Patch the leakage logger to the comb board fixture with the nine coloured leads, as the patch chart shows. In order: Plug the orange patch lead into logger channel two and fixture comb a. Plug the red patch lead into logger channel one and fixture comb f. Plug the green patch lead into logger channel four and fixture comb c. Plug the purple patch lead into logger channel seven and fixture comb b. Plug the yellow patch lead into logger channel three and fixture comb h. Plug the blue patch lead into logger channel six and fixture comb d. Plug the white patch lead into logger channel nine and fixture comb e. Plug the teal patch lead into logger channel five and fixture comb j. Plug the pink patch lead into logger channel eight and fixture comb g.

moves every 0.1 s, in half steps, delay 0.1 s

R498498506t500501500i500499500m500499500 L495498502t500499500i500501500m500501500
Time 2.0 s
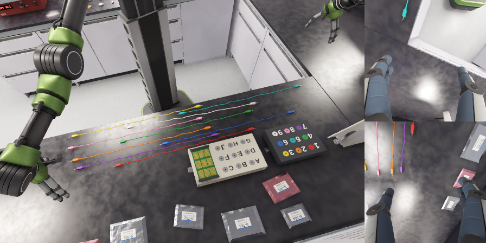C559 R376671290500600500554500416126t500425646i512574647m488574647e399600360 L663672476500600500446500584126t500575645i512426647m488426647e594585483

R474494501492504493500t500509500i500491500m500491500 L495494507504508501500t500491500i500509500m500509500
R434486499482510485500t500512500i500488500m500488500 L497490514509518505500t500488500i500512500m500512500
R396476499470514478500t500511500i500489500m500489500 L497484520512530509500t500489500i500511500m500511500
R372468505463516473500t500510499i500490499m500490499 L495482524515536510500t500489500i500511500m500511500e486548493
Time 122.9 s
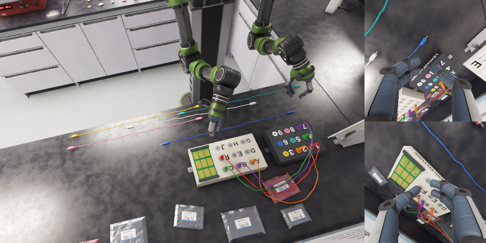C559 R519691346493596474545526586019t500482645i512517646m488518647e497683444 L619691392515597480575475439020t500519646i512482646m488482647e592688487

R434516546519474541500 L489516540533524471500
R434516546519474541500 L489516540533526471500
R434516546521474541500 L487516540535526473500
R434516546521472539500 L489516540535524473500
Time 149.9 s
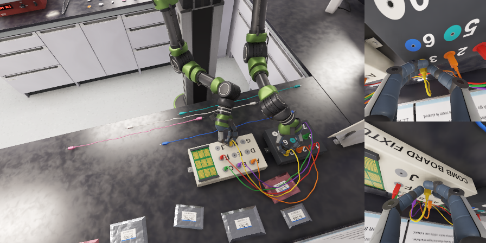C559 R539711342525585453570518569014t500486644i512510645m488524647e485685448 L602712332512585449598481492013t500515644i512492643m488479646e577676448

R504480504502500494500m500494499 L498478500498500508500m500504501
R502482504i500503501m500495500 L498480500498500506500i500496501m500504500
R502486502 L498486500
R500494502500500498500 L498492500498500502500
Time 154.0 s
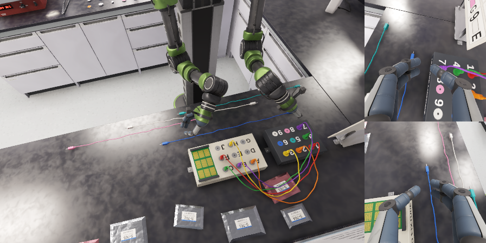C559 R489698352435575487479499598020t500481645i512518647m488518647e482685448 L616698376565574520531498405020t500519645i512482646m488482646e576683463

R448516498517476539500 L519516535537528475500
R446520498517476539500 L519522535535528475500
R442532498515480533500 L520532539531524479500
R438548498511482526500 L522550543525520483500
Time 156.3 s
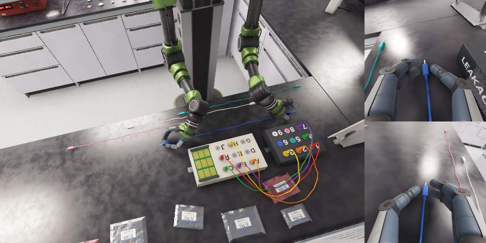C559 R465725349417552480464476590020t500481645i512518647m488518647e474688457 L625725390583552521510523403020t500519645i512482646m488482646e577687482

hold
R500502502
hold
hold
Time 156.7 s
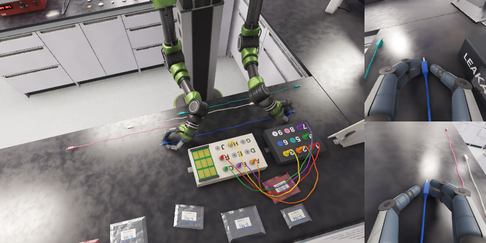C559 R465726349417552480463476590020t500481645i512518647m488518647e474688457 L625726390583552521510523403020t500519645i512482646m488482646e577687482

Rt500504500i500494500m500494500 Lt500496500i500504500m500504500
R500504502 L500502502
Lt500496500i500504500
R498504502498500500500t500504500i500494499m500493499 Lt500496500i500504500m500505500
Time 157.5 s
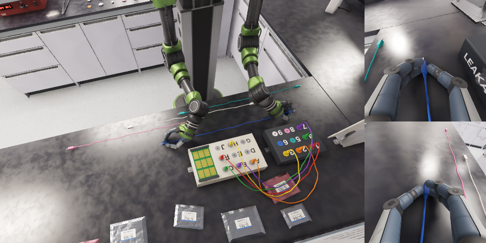C559 R465726349417552480464477590007t500489645i512508647m488517648e474687457 L625726390583552521510523403008t500511645i512489646m488484648e577687482

Rt500504500 Lt500496500i500505500m500508499
Rt500505500i500498500m500491498 Lt500496500i500505500
R498500500t500499500m500494498 L502500500t500499500i500500499m500504499
R500492500t500512494i500490495m500485494 L502492500t500487493i500509495m500514494
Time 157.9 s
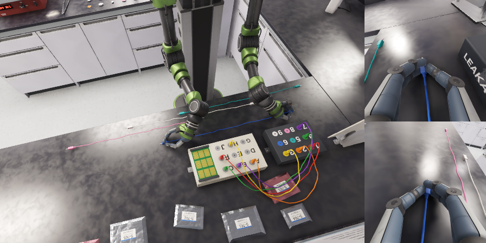C559 R465726349417552480464477590001t500492646i512505647m488516648e474687457 L625726390583552521510523403002t500508646i512494647m488485648e577687482

R500470498498504494500t500523485i500481489m500475488 L500468498494496504500t500476484i500517490m500524488
R504438496494510488500t500531478i500476484m500470484 L498436494490490508500t500470478i500523487m500530484
R508404492491516480500t500524485i500483490m500475488 L496404490481482513500t500478486i500515492m500526487
R510382490487524471500t500517491i500489495m500479491 L495382486475476519500t500485492i500509496m500522490
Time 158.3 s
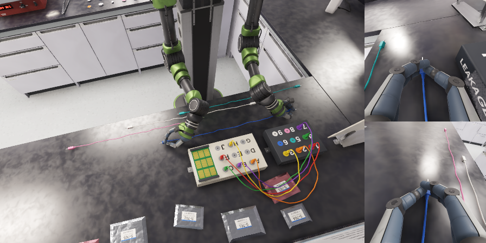C559 R466720348418555482465479591000t500496643i512498643m488515647e474688456 L625720389581555522512521403000t500504642i512501643m488485648e577687482

R512372488485528467500t500510496i500494498m500483493 L495372484473472523500t500491496i500504498m500518492
R513368486483530465500t500510496i500494497 L495370482471472525500t500491496i500504498
R512384488487526469500t500511495 L497384484475474521500i500504498m500517493
R510408490489520476500 L496408488479480517500
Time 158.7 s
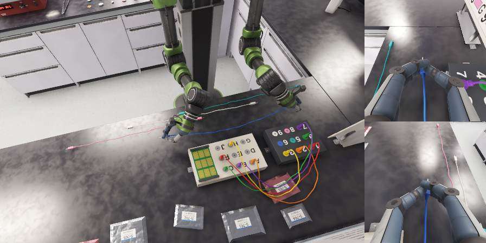C559 R468701347427567488477492597000t500494644i512499644m488515648e476686450 L624701386570568523524508403000t500505643i512500643m488485648e577686475

R506438494493514484500 L496438494488486512500
hold
hold
L500496502
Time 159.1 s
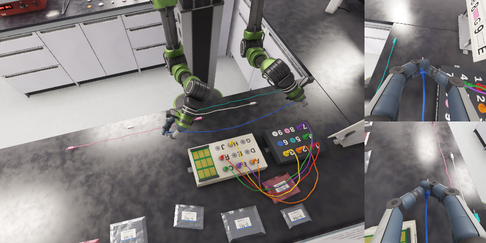C559 R469691345433574491484498599000t500494644i512499644m488515648e478685443 L623691385563574523531503405000t500505643i512500643m488485648e578684468

R500498502
hold
R502498502
R508494502500502496500 L502494500496496504500
R516488501498506490500 L502488496492492508500
R532478499495512480500 L504478490483484513500
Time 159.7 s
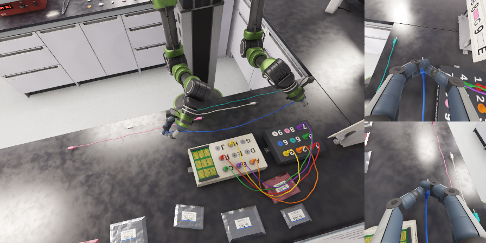C559 R470691345434574491484498599000t500494644i512499644m488515648e479684442 L623691385562575523532502405000t500505643i512500643m488485648e578684467

R546472496493518470500 L505472486477478519500
R558466494491522464500 L505466482473474525500
R562462494490524460500 L505462480471470527500
R564460495490524460500 L507460480469470529500
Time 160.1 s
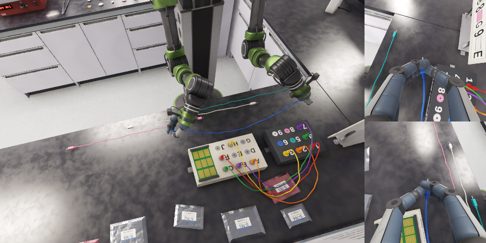C559 R476687345443582494492502600000t500494644i512499644m488515648e481683438 L624687383554582521542496409000t500505643i512500643m488485648e580683463

R564460496490524458500 L507460480469468529500t500490496m500518492
R564460497490524458500 L507460482467470529500
R564460497490524458500 L507460482469470529500
R564462495490524458500 L507462482469470529500
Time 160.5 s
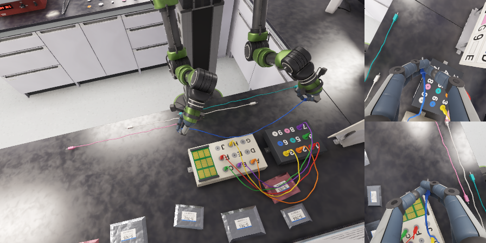C559 R488681344466594495509508599000t500494644i512499644m488515648e484679430 L624681379535593512559488421000t500506644i512500643m488485647e584679456

R564462495490524458500 L507460480469468529500
R564462495490524458500 L505462480469468527500
R564462497490524458500 L505462482469468527500
R564462496490526458500 L505462482469470527500
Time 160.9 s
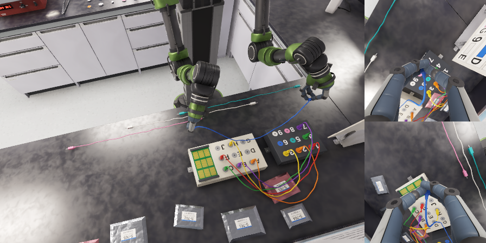C559 R499675343487599493524510597000t500494644i512499644m488515648e486677425 L625675375519598500574486435000t500506644i512500643m488485647e587677452

R564462497490526458500 L505462482469470529500
R564462499490524458500 L507462482469470529500
R564462497490524458500 L505464482469470529500
R564464496492524460500 L505462482469470529500
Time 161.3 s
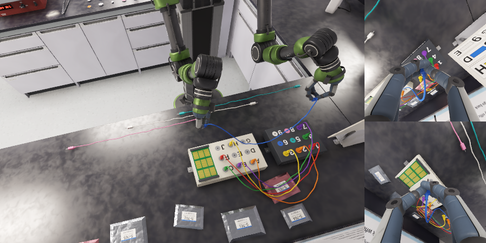C559 R510669342510599488539508592000t500494644i512499644m488515648e488675423 L626669371505599484586488451000t500506644i512500643m488485647e591675449

R566468493491524462500 L501466476471470527500
R573478479495520468500 L492476460477474523500
R582488461501514476500 L480490437487480518500
R593504438507508486500 L464504409500488512500
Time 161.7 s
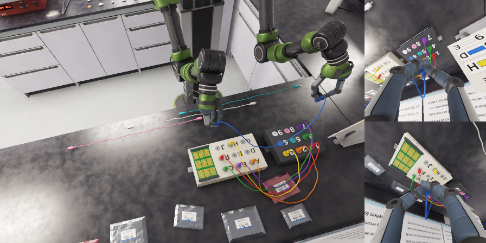C559 R520665341526595482551503586000t500494644i512499644m488515648e490674422 L626665367495595471594494465000t500506644i512500643m488485647e593674448

R601518420512504494500 L452518386508494508500
R608528410516502501500 L445526372514498507500
R612530406516502503500t500515493i500491495m500480491 L441528366516500505500t500486493i500508496m500521490
R612530406516500503500t500518490i500488493m500477489 L439528366516500505500t500483491i500510495m500523489
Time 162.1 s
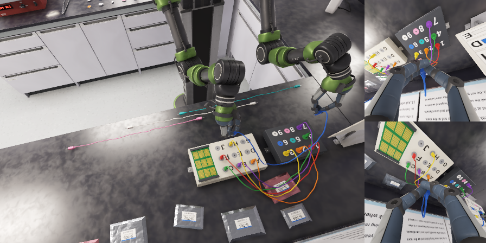C559 R536667329530594486554495584000t500494644i512499644m488515648e498666413 L620667350491596472595500470000t500506644i512500643m488485647e591667437

R610530410516500503500t500521488i500486492m500475488 L441530372516500503500t500480489i500512493m500526487
R597536426t500523486i500484490m500472486 L442536392t500477486i500514492m500528485
R580546451504500500500t500525484i500482489m500470484 L447548420504500500500t500475484i500516490m500531483
R550566498488500498500t500526483i500481488m500468483 L455564474488500498500t500474483i500517490m500532482
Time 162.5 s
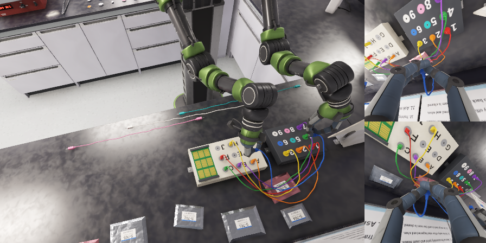C559 R556673313528596496554488583000t500495643i512498644m488515647e510647400 L610673327489598482595506470000t500505643i512501643m488485647e587651421

R522580541474500495500 L461580524476500495500i500516490
R497592576462500493500 L469592569464500493500t500477486i500514491m500530483
R482590591456500490500t500520488i500487492m500472486 L473590589456500490500t500483491i500509495m500526487
R476586595456500490500t500515492i500491495m500477489 L476588595454500488500t500488495i500505498m500522490
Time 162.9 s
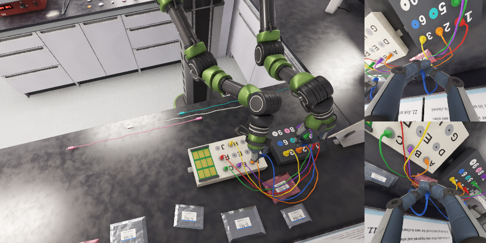C559 R560686318531594483554497584000t500496643i512497643m488515647e506663415 L604686330491595470596499470000t500504643i512502642m488485647e583667436

R479580587458500490500t500512494i500493496m500479490 L479580587458500490500t500492497i500502499m500519492
R483570567468500491500t500511495i500494497m500480491 L483570567468500493500t500491496
R488560546478500493500t500510496i500495497m500482492 L488558546478500495500t500490495
R493542524488500496500 L493542526
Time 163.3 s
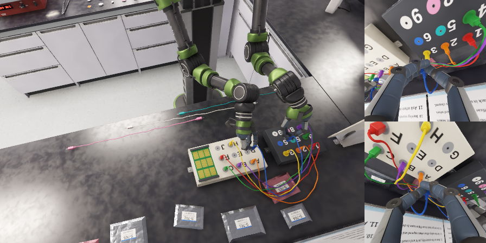C559 R557699331536586464555512583000t500494644i512498644m488514647e496678433 L601698342496586450595488472000t500506644i512501644m488486647e580681459

R496528512 L498528512494500498500
R498514504 L498514504
L500506502
hold
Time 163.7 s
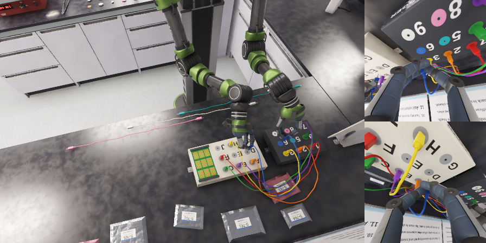C559 R556703333537584461555514582000t500494644i512498644m488514647e494679436 L600703344497584446595485472000t500506644i512501643m488486647e579682462

hold
R500498502
L498498502
hold
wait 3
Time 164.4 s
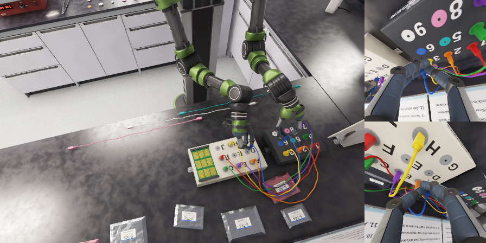C559 R556704333537584461555514582000t500494644i512498644m488514647e494679436 L600703344497584446595485472000t500506644i512501643m488486647e579682462

R498498504
L498498502
hold
R498498502
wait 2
R500502502498500502500 L498502502
R500506502 L498506504498500498500
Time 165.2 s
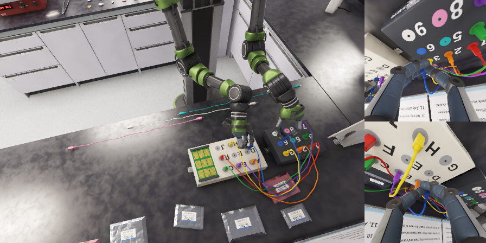C559 R556704333537584461555514582000t500494644i512498644m488514647e494679436 L600703344497584446595485472000t500506644i512501643m488486647e579682462

R502512502498500504500 L498514504498500496500
R502516502496500504500 L498518504498500494500
R502518502 L498520502
R500520502498500504500 L498520502
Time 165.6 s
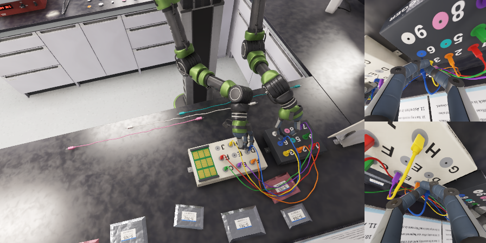C559 R557706333535584460554517582000t500494644i512498644m488514647e494680437 L600706344499584446595483472000t500506644i512501643m488486647e579683463

R500518502 L498518502
R498516502 L498514502
R498512500t500514493m500484494 L498512502
R498508502 L498508502
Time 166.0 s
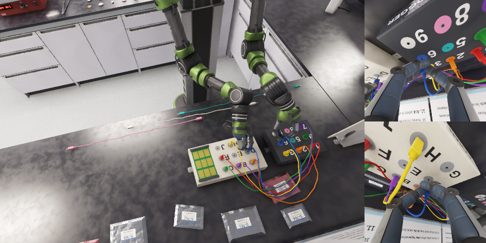C559 R557709333534585459554518582000t500494644i512498644m488514647e494680437 L600709344500584446595482472000t500506644i512501643m488486647e579683464

R498506502 L498506502
Rt500514492i500493496m500483493 Lt500487493i500507496m500522489
Rt500517490i500490494m500480491 L500504500t500483492i500509495m500524488
Rt500520488i500487493m500477490 Lt500480489i500511493m500526486
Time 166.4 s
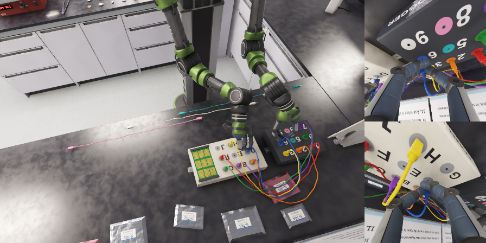C559 R557709333534585459554518582000t500495644i512499644m488515648e494680437 L600709344500584446595482473000t500506644i512501643m488486647e578683464

Rt500523486i500485491m500474488 Lt500478487i500513492m500528485
Rt500525483i500483489m500472486 Lt500475485i500515491m500531483
R498504500500500500500t500527481i500482488m500470484 L498504502t500474483i500516490m500532481
R498508500500500498500 L500508500t500474484m500532482
